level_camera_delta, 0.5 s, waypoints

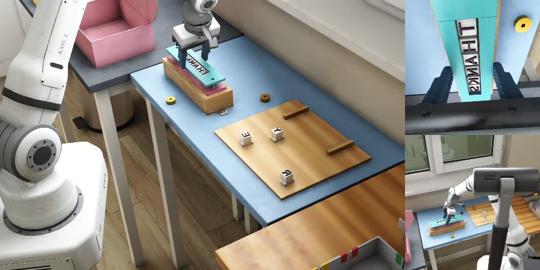R -93 785 1401, -16 94 31, -88 0 -48, 55. Camera 877, -5 59 80, 100 9 0

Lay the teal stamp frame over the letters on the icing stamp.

R499517500501500500494
